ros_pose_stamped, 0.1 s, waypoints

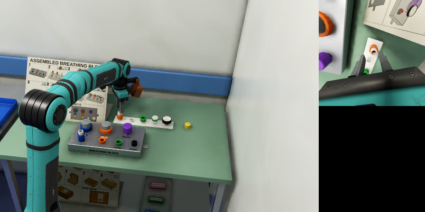R 639 -331 885, 0 0 -100, 97 26 0, 38. Base. Camera -713 -251 1845, 80 -17 -57, -16 -98 5
pose: {position: {x: 0.6394, y: -0.3314, z: 0.8847}, orientation: {x: -0.610, y: -0.793, z: 0.001, w: 0.002}}
gripper: {position: 0.0376}
base: {forward: 0.0000, left: 0.0000, turn_left: 0.000}

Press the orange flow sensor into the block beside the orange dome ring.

pose: {position: {x: 0.6449, y: -0.3307, z: 0.8814}, orientation: {x: -0.611, y: -0.792, z: -0.001, w: -0.002}}
base: {forward: 0.0001, left: 0.0002, turn_left: 0.000}
